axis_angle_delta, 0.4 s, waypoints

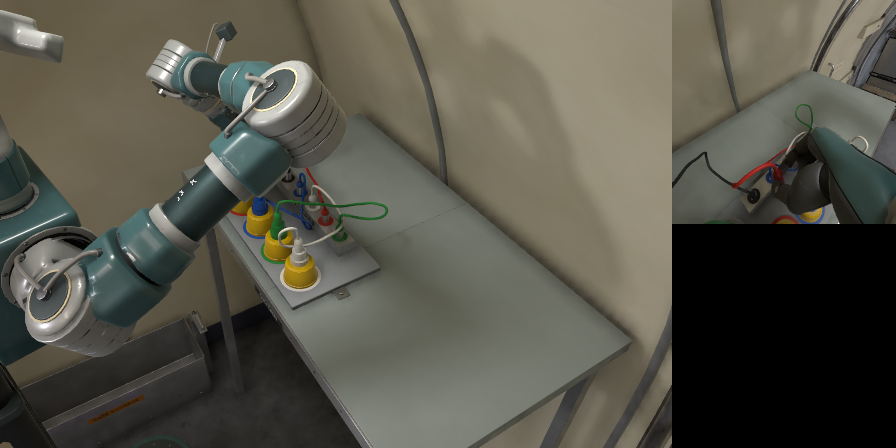R 497 53 182, 50 30 -81, 29 -94 -17, 2, tips 15 35 124, 16 59 124, 7 46 62, -10 43 56, -20 38 54. Base. Camera -13 -707 794, 49 56 -67, 75 -66 0

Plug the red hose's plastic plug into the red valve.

position: -4.0 5.2 -5.2; rotation: 0.69 -0.24 -0.68 5.4; gripper: 0.0; thumb: 0.1 1.1 -0.3; index: 0.2 -1.0 -0.3; middle: 0.0 0.0 0.0; ring: -0.1 0.0 0.0; little: 0.1 0.0 0.0
base: 0.0 0.0 0.0
